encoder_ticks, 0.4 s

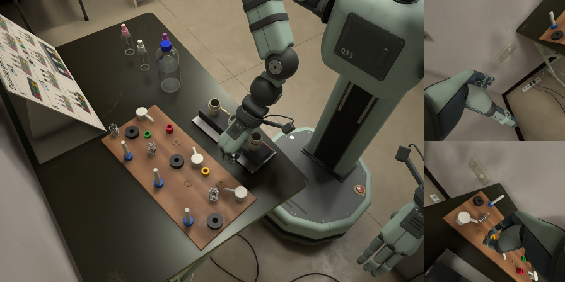R joints 128 9 47 115 52 15 14, 495 -70 92, -1 0 -100, 100 -6 -1, 3, tips 13 27 104, 13 48 105, 6 37 59, -8 34 53. L joints 151 55 43 119 60 1 -31, 487 282 215, 0 0 -100, -100 0 0, 81, tips 13 10 103, 18 -89 104, 3 -89 105, -11 -90 102. Torso joints 631. Base. Camera 845 209 827, -39 -40 -83, -73 69 1
3500,2149,2587,3357,2640,2221,2203,3,13,27,104,13,48,105,6,37,59,-8,34,53,3768,2675,2537,3407,2732,2057,1690,81,13,10,103,18,-89,104,3,-89,105,-11,-90,102,631,0,0,2048

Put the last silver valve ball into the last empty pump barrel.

3571,2337,2591,3547,2494,2254,1854,0,13,30,104,14,46,105,6,37,60,-9,34,53,3768,2675,2537,3406,2732,2056,1689,81,13,10,103,18,-89,104,3,-89,105,-11,-90,102,630,0,0,2048
